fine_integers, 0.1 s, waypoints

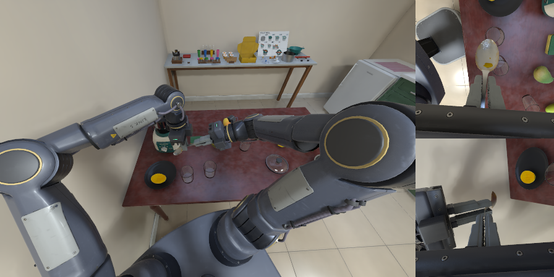R 374 -152 1156, 43 79 -44, -23 -38 -90, 2. L 402 -105 1128, -4 -7 -100, 87 -50 0, 9. Base. Head -26 49. Camera 43 -35 1579, 59 -29 -75, -44 -90 0
37443,-15171,115565,-19727,5220,-3045,224,40168,-10451,112790,26884,15512,-1061,893,0,0,0,-4509,8494

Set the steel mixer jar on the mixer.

37422,-15141,115659,-19658,5130,-3075,25,40224,-10443,112699,26828,15479,-1166,38,-76,46,-1,-4480,8493
